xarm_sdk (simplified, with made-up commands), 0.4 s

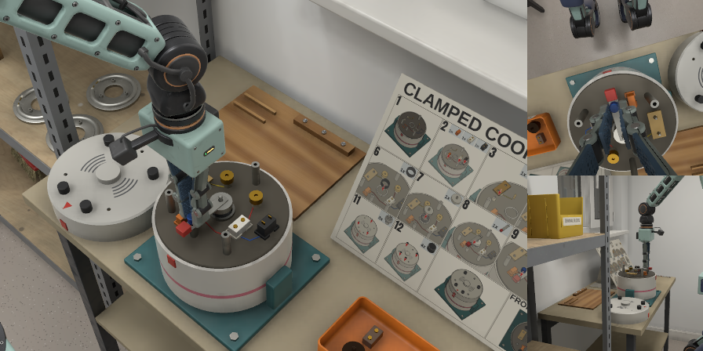R 398 -15 911, 0 0 -100, -11 99 0, 13. Base. Camera 43 -602 1754, 42 51 -75, 76 -65 -2
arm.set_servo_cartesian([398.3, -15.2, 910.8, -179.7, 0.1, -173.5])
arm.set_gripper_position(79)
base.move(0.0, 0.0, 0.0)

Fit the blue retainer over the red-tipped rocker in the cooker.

arm.set_servo_cartesian([398.9, -15.3, 906.6, -179.7, 0.2, -173.5])
arm.set_gripper_position(0)
base.move(0.0, -0.1, 0.0)
